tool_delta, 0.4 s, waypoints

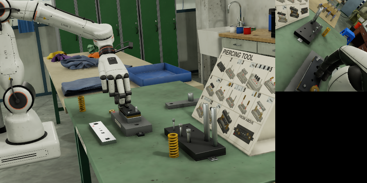R -96 378 1367, -1 100 1, 30 1 -95, 43, tips 12 31 177, 33 96 178, 9 96 178, -14 57 94, -30 55 85. Base. Camera 469, -2 24 97, 100 9 0

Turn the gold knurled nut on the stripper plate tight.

R516483500499501495491t513509500i500499499m500500500r500500500l500500499 B500500500
